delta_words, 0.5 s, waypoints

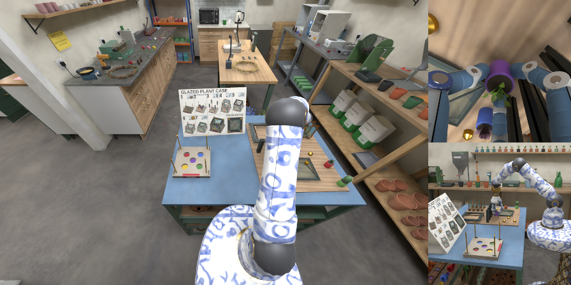R 376 646 482, -1 100 -1, -2 1 100, 29, tips 0 -22 147, 19 11 147, -20 12 146. Base. Head 0 49. Camera 1605, 0 75 66, 100 0 0

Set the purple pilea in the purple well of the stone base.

R left 77 up 58 near 3 ccw 9 close 15t500510496i487491493m512494495 B500500500 E499500
